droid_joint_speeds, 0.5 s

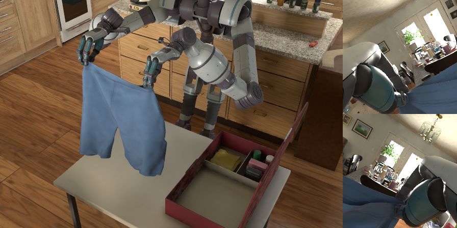R joints 74 37 -40 112 21 -78 48, 811 -164 558, 59 4 -81, 81 -3 59, 0, tips 21 51 152, 29 69 155, 6 65 154. L joints 68 30 -30 112 17 -82 40, 810 160 559, 58 -4 -81, -81 -3 -58, 0, tips 22 -47 153, 31 -63 155, 7 -61 154. Torso joints 551. Base. Camera 1844 887 1360, -68 -41 -60, -52 85 1

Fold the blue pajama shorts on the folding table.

[0.00, 0.00, 0.00, 0.00, 0.00, 0.00, 0.00, 1.00, 0.000, 0.000, 0.000, 0.000, 0.000, 0.000, 0.000, 0.000, 0.000, 0.00, 0.00, 0.00, 0.00, 0.00, 0.00, 0.00, 1.00, 0.000, 0.000, 0.000, 0.000, 0.000, 0.000, 0.000, 0.000, 0.000, 0.000, -0.001, 0.000, 0.000]
